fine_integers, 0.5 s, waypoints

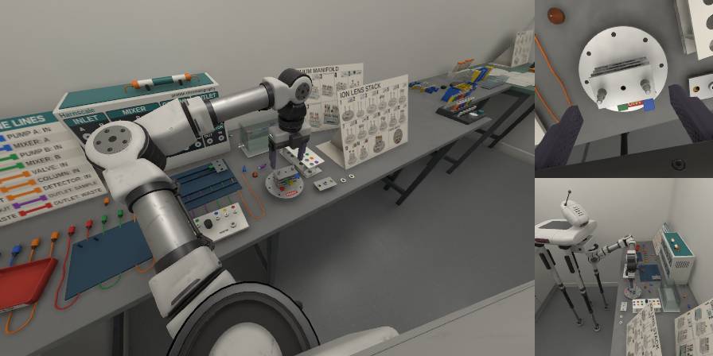R 659 -199 134, 0 0 -100, 15 -99 0, 89. Base. Camera 248 -21 505, 67 -18 -71, -26 -96 0
65893,-19872,13359,31279,2352,-8,8877,0,0,0

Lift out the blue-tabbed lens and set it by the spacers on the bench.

65967,-19885,8324,31281,2359,-6,8877,-3,3,0
